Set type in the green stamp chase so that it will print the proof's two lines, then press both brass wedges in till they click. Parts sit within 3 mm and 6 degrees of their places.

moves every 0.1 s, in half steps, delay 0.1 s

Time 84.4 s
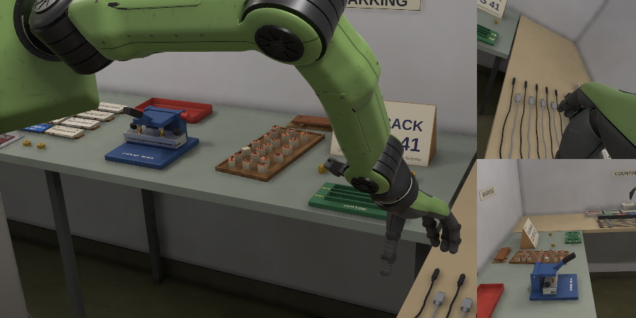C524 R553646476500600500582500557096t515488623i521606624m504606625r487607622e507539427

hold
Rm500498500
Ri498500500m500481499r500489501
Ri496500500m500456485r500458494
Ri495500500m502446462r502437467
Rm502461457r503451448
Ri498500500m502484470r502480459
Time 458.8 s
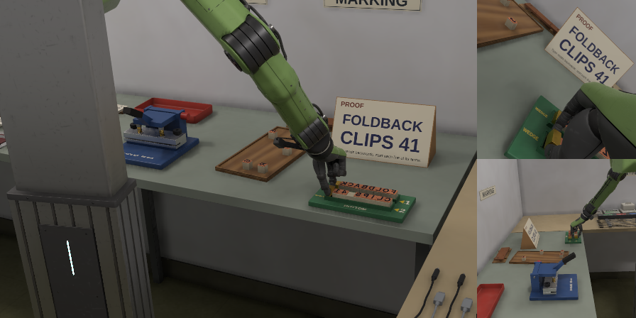C524 R541693629510599497549498587008t515532623i515564625m506545563r490543556e496587577

R501504498500500500500
R501502498
R501492498499500502500
R499484502
R490484508499498502500
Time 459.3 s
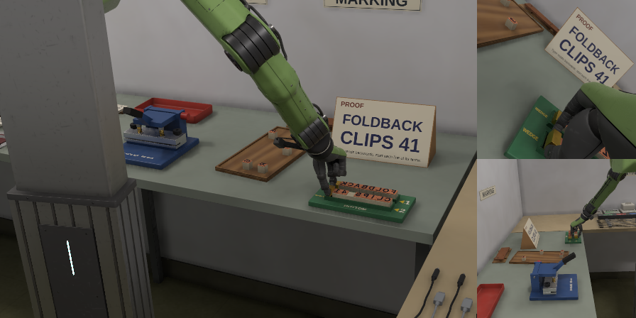C524 R540692629509599497549498587008t515530624i515563625m506545563r490543556e497586576

R479490515499498502500
R473496516
R473500516
R483502510
hold
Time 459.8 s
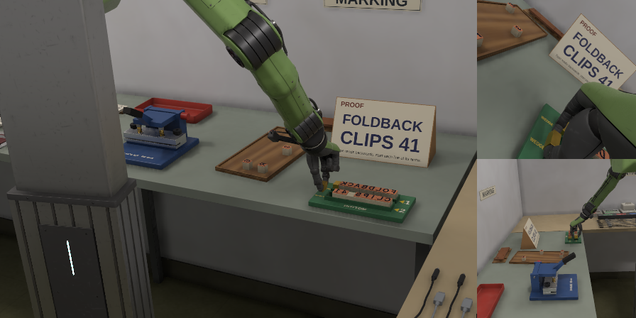C524 R535690633508600496548500588009t516530624i515562625m506545563r490543556e497585575

R498500499500500500500
R498498499
hold
hold
R500506500
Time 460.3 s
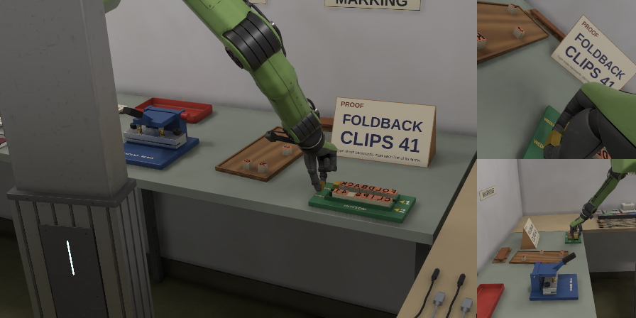C524 R535690633508600496548500588009t516530624i515562625m506545563r490543556e497585575

R499512502501502498500
R498514501
R498512501
R498510499
R500508500501500498500t500509498i501492498
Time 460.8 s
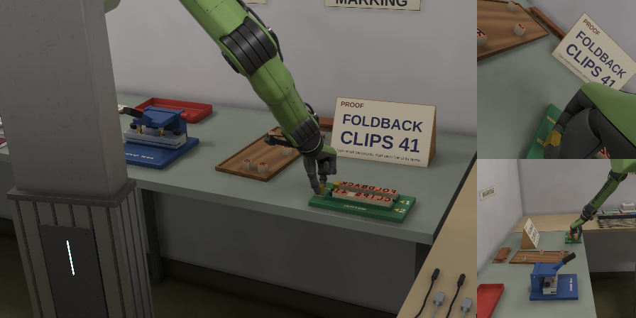C524 R535693633509600496549499587009t516530624i515562625m506545563r490543556e494588576

Rt500503499i500497499
Rt500499500i500501500
R499500502t500498500i500502500
Rt500497500i500503500
Rt500497500
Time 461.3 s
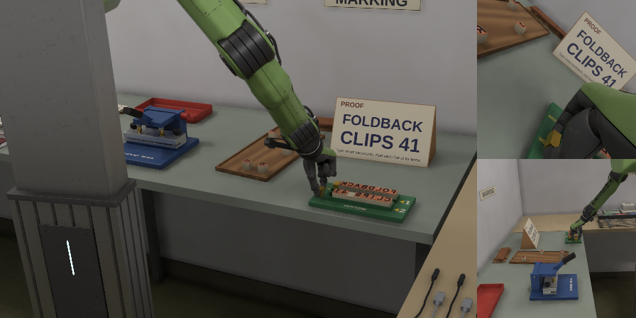C524 R535694633509599496548499587012t515528624i515564625m506545563r490543556e494589576

Ri500502500m500500502r500499502
Ri500502500m500499506r500499505
Ri500502500m500500506r500499505
R500498500m500498505r500499505
R500496500m500499504r500499504
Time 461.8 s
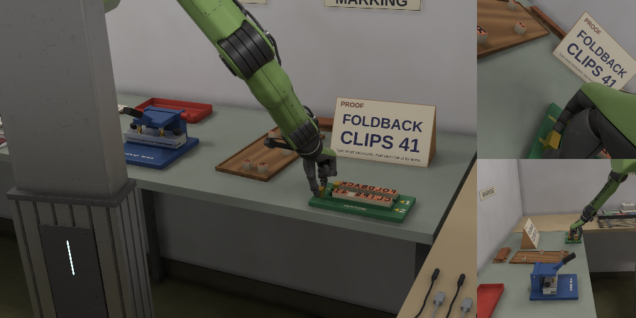C524 R535694633509599496548499587015t515525624i515568625m506544568r490542560e494589576

Rm500499503r500498504
R498498499500500500500m500500502
Rm500501502
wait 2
R501500498m500500501
Rt500503500i500497500
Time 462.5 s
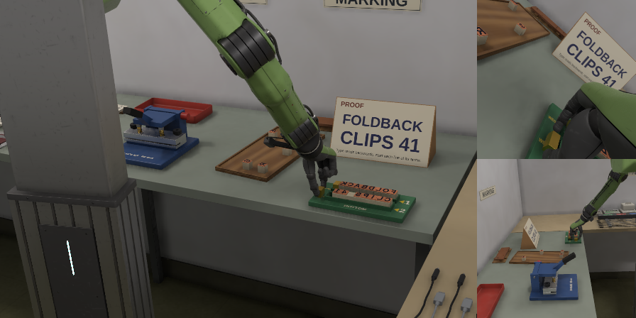C524 R535694633509600496548499588016t515525624i515569625m507543573r490540566e494589576

Rt500504500
Rt500504500i500496500
Rt500504500i500496500
Rt500503500i500496500
Rt500499500i499500500
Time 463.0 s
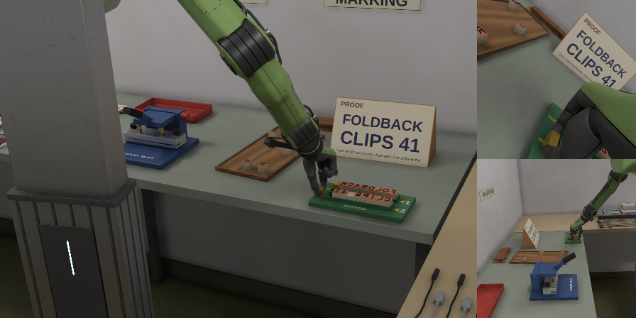C524 R535694633509600496548499588009t515530624i515565625m507543574r490540566e494589576

Rt500504499i500496499m500501499
Rt500508498i501492498m500500497r500500498
R500498500t501511497i502490497m500500497r500500497
R502486501499500502500m500500497r500500497
R504472499499500504500t501511497i502489497m500500497r500500497
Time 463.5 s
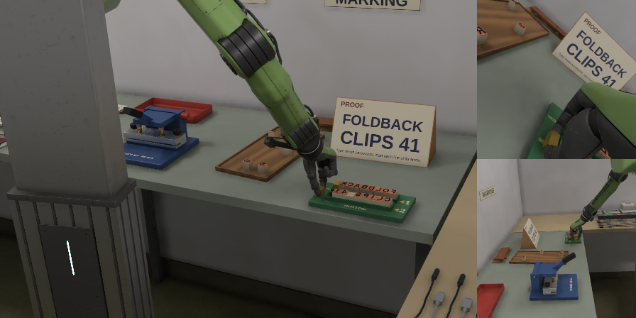C524 R535693633509600496548499587008t515531624i516563625m507543571r490540563e495588576

R510470494m500500497r500500497
R517476490498498501500m500500497r500500497
R525484486m500500497r500501497
R525490484500500500500
R518494488i501490497m500500497r500501498
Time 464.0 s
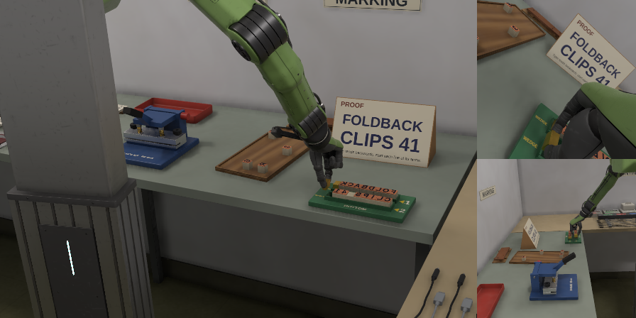C524 R540687630507600495548501588008t515531624i516563625m507544566r490541558e501581575

hold
hold
R500500500m500501498r500501499
R500502500
R500508500502502499500
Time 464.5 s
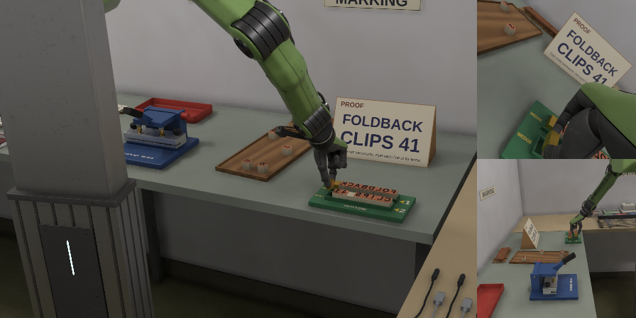C524 R541687629507600495548501588008t515531624i516563625m507544563r490542557e501580575

R500512500r500501499
R498514499502502499500
R498512499
hold
R500502500
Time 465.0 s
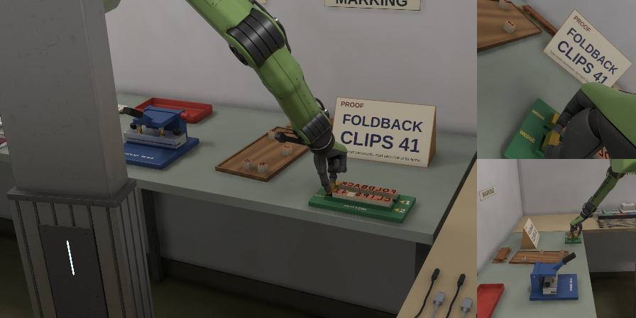C524 R541690629508600497549499587008t515531624i516563625m507545562r490543556e499584576

R500502500500500500500
hold
R500500500
R500502500
R501504498
R500506500501500498500
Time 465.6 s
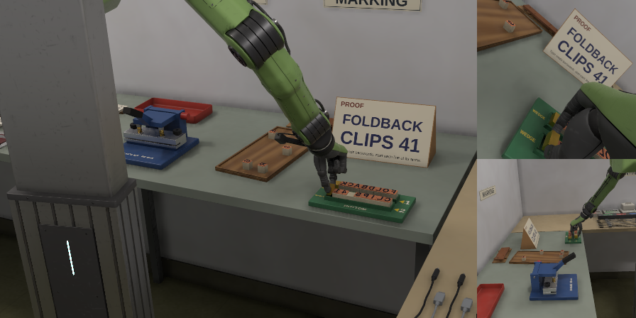C524 R541691629508600497549499587008t515531624i516563625m507545562r490543556e498585576

R500506500
R499508502
R498508499
R498506499
R500506500502500501500
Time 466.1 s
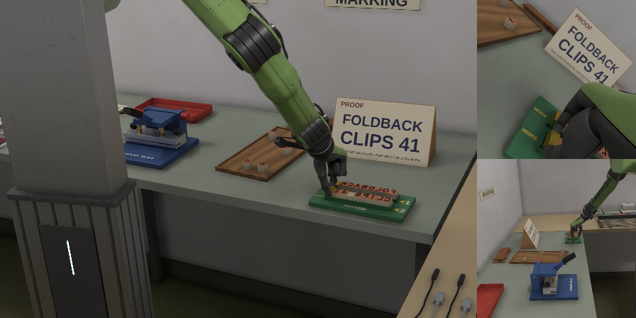C524 R541693629509600497549498587008t515531624i516563625m507545562r490543556e496587577

R500504500
R500502500500500500500
hold
hold
Rt501505499i501495499
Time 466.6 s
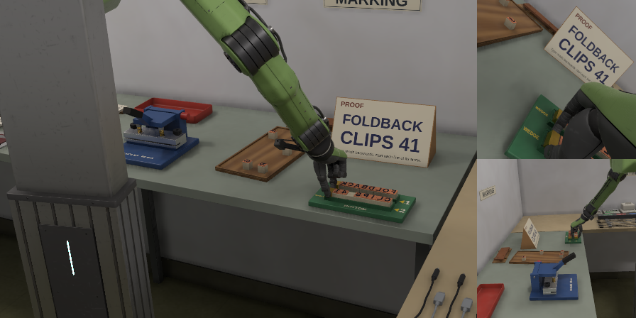C524 R541693629509600498549497587008t515531624i516563625m507545562r490543556e496588577

Rt500501500i500499500
Rt500498500i500501500
Rt500497500i500503500
hold
Rt500499500
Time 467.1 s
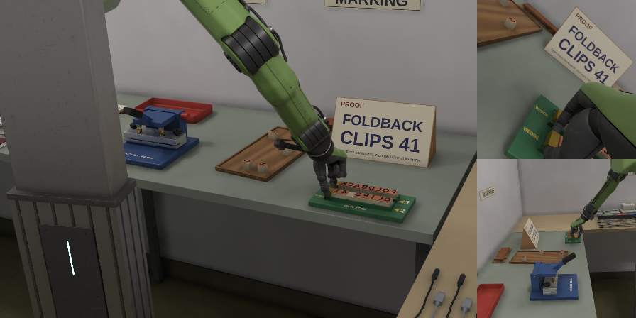C524 R541693629509600498549497587012t515528624i516566625m507545562r490543556e496588577

Rt500499500m500499504r500499504
Rm500499506r500499505
R500494500m500500506r500499505
R500488500499500502500t500499500m500500503r500499505
R500484500m499500502r500499505
R500484500499502504500m499500502r500499504
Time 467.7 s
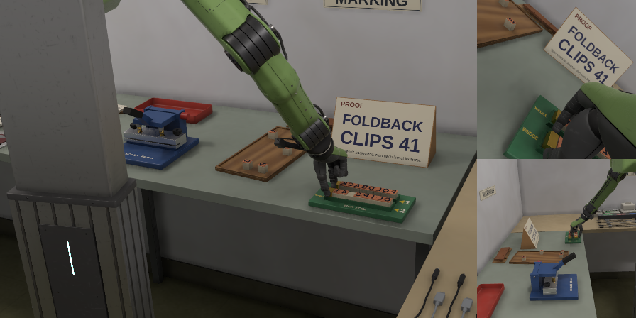C524 R541692629509600498549498587013t515527624i516567626m507544569r490541562e497586576

R500488500501506504500m500500502
R500492500503508505500i499500500m500500502
R500496500503506505500m500500502
Rm500500502
Rm500500502
